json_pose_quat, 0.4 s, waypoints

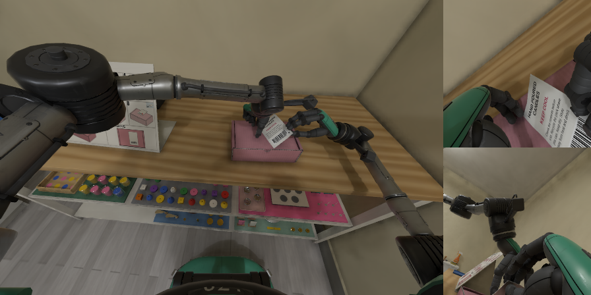R 491 -221 128, 4 93 -36, 16 35 92, 11, tips 14 33 124, 23 60 125, 6 59 125, -10 41 63, -22 39 57. L 545 -127 84, 3 0 -100, -100 4 -3, 43, tips 15 -18 124, 24 -77 125, 6 -75 125, -10 -40 66, -21 -39 60. Base. Head 0 41. Camera 138 0 440, 66 0 -75, 0 -100 0
{"right": {"position": [0.491, -0.221, 0.128], "rotation": [0.030, -0.078, -0.820, -0.566], "gripper": 0.011, "thumb": [0.014, 0.033, 0.124], "index": [0.023, 0.060, 0.125], "middle": [0.006, 0.059, 0.125], "ring": [-0.010, 0.041, 0.063], "little": [-0.022, 0.039, 0.057]}, "left": {"position": [0.545, -0.127, 0.084], "rotation": [0.011, -0.692, 0.722, -0.012], "gripper": 0.043, "thumb": [0.015, -0.018, 0.124], "index": [0.024, -0.077, 0.125], "middle": [0.006, -0.075, 0.125], "ring": [-0.010, -0.040, 0.066], "little": [-0.021, -0.039, 0.060]}, "base": [0.000, 0.000, 0.000], "head": [0.001, 0.719]}

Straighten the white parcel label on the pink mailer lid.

{"right": {"position": [0.491, -0.222, 0.126], "rotation": [0.031, -0.078, -0.820, -0.566], "gripper": 0.008, "thumb": [0.015, 0.033, 0.124], "index": [0.023, 0.056, 0.125], "middle": [0.006, 0.054, 0.125], "ring": [-0.010, 0.041, 0.066], "little": [-0.022, 0.039, 0.060]}, "left": {"position": [0.544, -0.127, 0.113], "rotation": [0.008, -0.692, 0.722, -0.009], "gripper": 0.041, "thumb": [0.016, -0.018, 0.124], "index": [0.023, -0.076, 0.126], "middle": [0.006, -0.076, 0.126]}, "head": [-0.002, 0.719]}
